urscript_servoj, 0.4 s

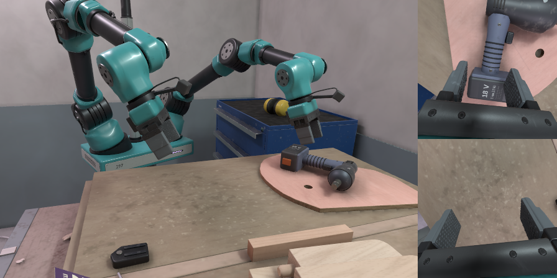R joints -3 34 80 2 47 129, 732 -265 146, 32 36 -88, 76 -65 0, 94. L joints -6 55 49 148 -60 26, 843 152 110, 36 11 -92, 20 -98 -4, 58. Camera 1251 -574 345, -73 61 -30, 64 77 1
servoj([-0.0451, 0.5961, 1.3942, 0.0373, 0.8290, 2.2492]) # right
rq_move(0) # right
servoj([-0.1059, 0.9518, 0.8581, 2.5796, -1.0431, 0.4504]) # left
rq_move(97) # left

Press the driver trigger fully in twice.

servoj([-0.1304, 0.7622, 1.1326, 2.5495, -0.9927, 0.5253]) # left
